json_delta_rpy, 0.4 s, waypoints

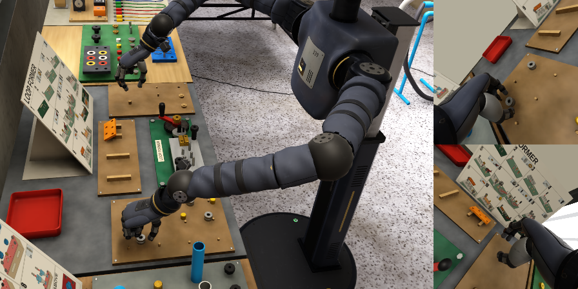R 622 -237 112, 0 0 -100, 99 16 0, 32, tips 15 24 124, 24 70 125, 7 71 125, -10 40 66, -21 39 60. L 643 343 26, 0 0 -100, -94 35 0, 20, tips 15 -22 124, 15 -71 126, 6 -43 74, -10 -40 66, -21 -39 60. Base. Camera 685 1108 890, -21 -77 -60, -97 21 8

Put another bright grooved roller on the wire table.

{"right": {"position": {"x": -0.1, "y": 0.0, "z": 0.0}, "grip": 0.34, "thumb": {"thumb_x": -0.1, "thumb_y": 0.1, "thumb_z": 0.0}, "index": {"index_x": 0.8, "index_y": 0.8, "index_z": -0.4}, "middle": {"middle_x": 0.0, "middle_y": 1.0, "middle_z": 0.6}, "ring": {"ring_x": 0.0, "ring_y": 0.0, "ring_z": 0.1}, "little": {"little_x": 0.7, "little_y": 0.2, "little_z": -0.7}}, "left": {"position": {"x": 0.2, "y": 0.0, "z": -9.2}, "rotation": {"roll": 0.0, "pitch": -0.1, "yaw": 0.0}, "grip": 0.20, "thumb": {"thumb_x": 0.0, "thumb_y": -0.3, "thumb_z": -0.1}, "index": {"index_x": 0.1, "index_y": 0.4, "index_z": -0.1}, "middle": {"middle_x": 0.0, "middle_y": 0.0, "middle_z": 0.1}, "ring": {"ring_x": -0.1, "ring_y": -0.8, "ring_z": -0.2}, "little": {"little_x": 0.3, "little_y": -0.1, "little_z": -0.7}}}
